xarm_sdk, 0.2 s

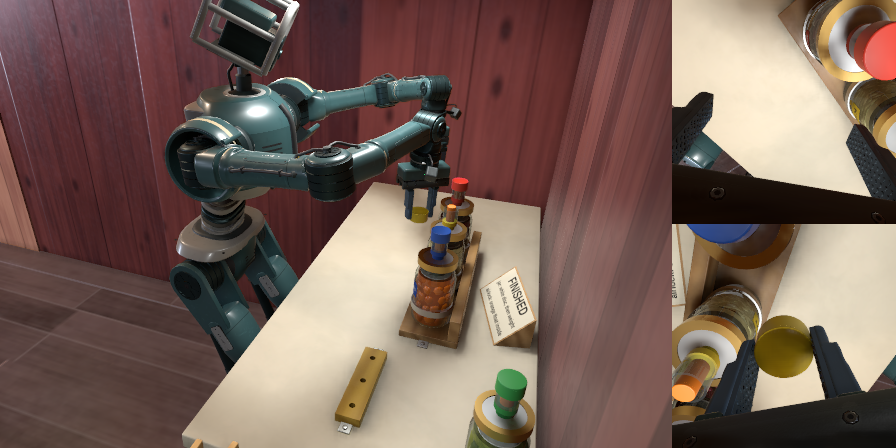R 477 -4 252, -1 1 -100, -83 -56 0, 42. L 448 232 282, 0 0 -100, 64 -77 0, 110. Base. Camera 653 -1095 791, -29 83 -47, 94 34 2
right.set_servo_cartesian([477.1, -3.6, 252.2, 179.8, 0.5, -56.3])
right.set_gripper_position(325)
left.set_servo_cartesian([448.2, 231.8, 282.2, 179.8, 0.2, 39.6])
left.set_gripper_position(850)
base.move(0.0, 0.0, 0.0)

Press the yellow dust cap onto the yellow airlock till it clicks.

right.set_servo_cartesian([508.2, 31.6, 276.2, 180.2, 0.4, -56.3])
right.set_gripper_position(258)
left.set_servo_cartesian([432.7, 283.7, 280.2, 180.1, 0.3, 39.6])
